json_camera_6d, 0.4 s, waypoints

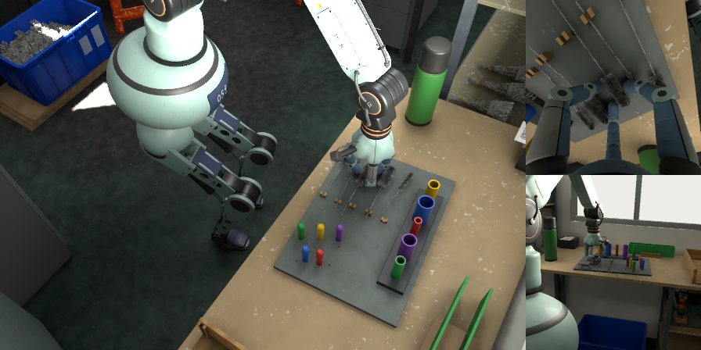R 240 -3 1073, 8 60 80, 9 -80 59, 35, tips 0 -26 147, 22 13 147, -22 13 147. Base. Camera 905, -8 -59 -80
{"arm": {"position": [0.240, -0.003, 1.073], "rotation": [-0.993, -0.023, 0.112, 0.085, -0.800, 0.594], "gripper": 0.035, "thumb": [0.000, -0.026, 0.147], "index": [0.022, 0.013, 0.147], "middle": [-0.022, 0.013, 0.147]}, "base": [0.000, 0.000, 0.000]}

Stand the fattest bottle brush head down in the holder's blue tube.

{"arm": {"position": [0.240, -0.003, 1.073], "rotation": [-0.993, -0.022, 0.112, 0.085, -0.800, 0.594], "gripper": 0.024, "thumb": [0.000, -0.020, 0.147], "index": [0.018, 0.010, 0.147], "middle": [-0.018, 0.010, 0.147]}, "base": [0.000, 0.000, 0.000]}
